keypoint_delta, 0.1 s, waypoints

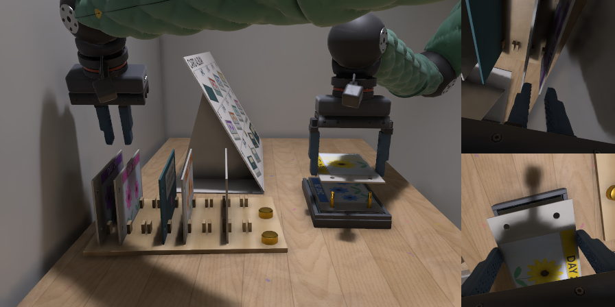R 194 208 663, -1 100 0, -100 -1 6, 99. L -187 150 668, -2 92 39, -100 -2 -1, 20. Base. Camera 1092, 0 26 96, 100 1 0

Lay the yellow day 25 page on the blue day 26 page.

R500515500490498502518501500 L499501500502500499502500500 B500500500
